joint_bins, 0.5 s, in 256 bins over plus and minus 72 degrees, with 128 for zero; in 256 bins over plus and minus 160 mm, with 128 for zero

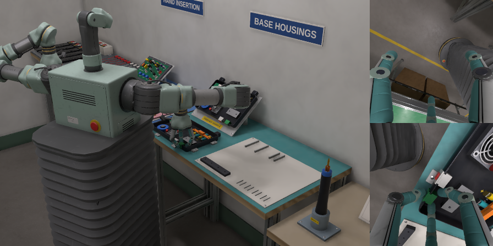R joints 80 40 -101 128 -138 98 -96, 365 -159 805, 1 -1 -100, 91 -41 1, 29, tips 0 -22 146, 19 12 146, -20 12 146. L joints 113 97 -79 138 -128 151 -72, 220 421 1041, 0 0 -100, 56 -83 0, 142, tips 0 82 147, 71 -41 147, -71 -41 147. Torso joints 329. Base. Camera -1076 -988 1711, 78 44 -44, 48 -88 -2

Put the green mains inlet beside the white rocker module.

132 129 130 130 132 131 128 61 128 126 128 129 128 128 127 128 128 128 128 128 128 128 128 128 255 128 128 128 128 128 128 128 128 128 128 128 128 128
